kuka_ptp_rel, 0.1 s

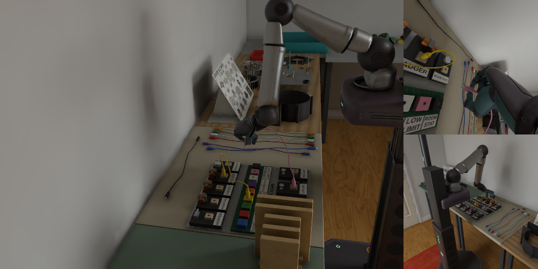R joints -2 65 20 109 71 -63 -56, 494 -1 137, -11 -47 -87, 93 -36 8, 3, tips 18 34 106, 19 58 108, 6 45 65, -10 42 57, -21 41 52. Torso joints 864. Base. Camera 279 1360 885, 25 -85 -46, -97 -25 -6

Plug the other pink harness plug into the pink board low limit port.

PTP_REL {A1 -3.07, A2 3.69, A3 -2.71, A4 0.29, A5 -5.78, A6 -2.71, A7 1.09}
GRIP(0.0)
